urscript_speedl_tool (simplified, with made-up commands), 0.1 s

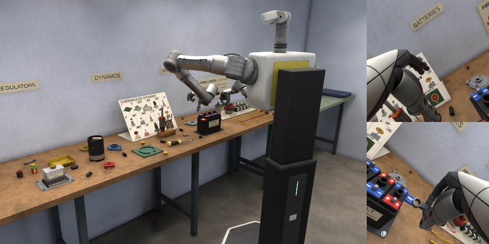R 313 540 2150, -6 97 23, -65 -21 73, 1, tips 18 38 122, 19 62 123, 7 48 68, -11 47 60. L 79 508 2023, -25 88 41, 57 47 -67, 97, tips 9 5 134, 26 -108 135, 7 -107 135, -11 -43 71. Base. Camera 1538, 0 30 95, 100 -1 0

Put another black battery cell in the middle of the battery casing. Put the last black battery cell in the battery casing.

right: speedl(in_tool([0.189, 0.022, 0.059, 0.45, 0.20, 0.05]), a=5)
right: rq_move(255)
right: set_thumb([0.000, 0.000, 0.000])
right: set_index([0.000, 0.000, 0.000])
right: set_middle([0.000, 0.000, 0.000])
right: set_ring([0.000, 0.000, 0.000])
left: speedl(in_tool([-0.221, -0.023, -0.027, 0.47, 0.06, 0.06]), a=5)
left: rq_move(18)
left: set_thumb([0.000, 0.000, 0.000])
left: set_index([0.000, 0.000, 0.000])
left: set_middle([0.000, 0.000, 0.000])
left: set_ring([0.000, 0.000, 0.000])
set_base([0.000, 0.000, 0.00])
